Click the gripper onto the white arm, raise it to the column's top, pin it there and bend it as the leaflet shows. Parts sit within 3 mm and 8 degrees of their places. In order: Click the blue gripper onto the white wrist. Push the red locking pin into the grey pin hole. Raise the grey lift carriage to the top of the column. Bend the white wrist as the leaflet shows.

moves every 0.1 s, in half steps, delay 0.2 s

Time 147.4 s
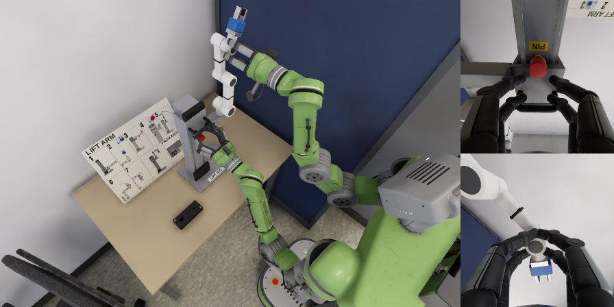C556 R503610413427499569446439442000t520496644i518506643m482516646r482483646e575682363 L478685398429474566432500427037t519526646i518473647m482474647r482526647e549759314

R548510540452500541500t499515492i500478487m500469484
R548518543452500541500t499514492r500532483 Lr500515502
R547524542452500541500m500469484r500531483
R543530537452500541500t499513492i500478487m500469485r500530484e513534535 Lr500515502e493494507
R539536535452500541500m500470485
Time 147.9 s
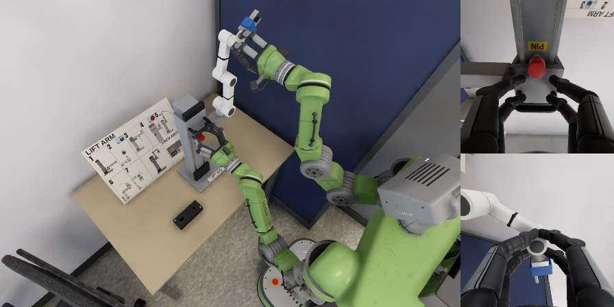C556 R509611420426498568481405477000t519497643i518508644m482518646r482485646e579685369 L478685398429474566432500427037t519526646i518473646m482473647r482524646e549759314

R537542531452500541500t499512493i500479488r500529485 Lm500485502
R534548529451500540500m500471485r500528485
R528550523451500540500i500480489m500471486 Lr500514502
R524554518452500541500t499511493r500528486 Lr500514502
R520556513452498541500 Lr500514502
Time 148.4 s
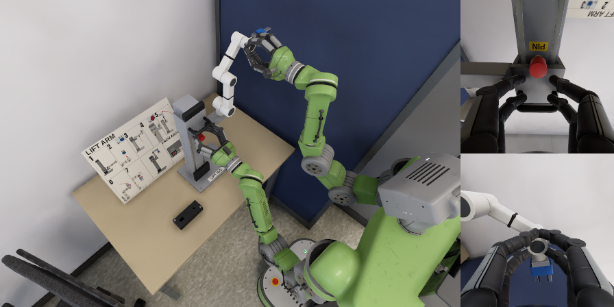C556 R518619430427498568518403516000t520498643i518508644m482518646r482485646e583694376 L478685398429474566432500427037t519526646i518473646m482475647r482526646e549759314

R516556508454498539500r500527486
R511548502457498537500 Li500500501m500483502
R507540497462498533500t499511494m500471486
R502528494472498525500 Lm500482502
R501518491481498514500
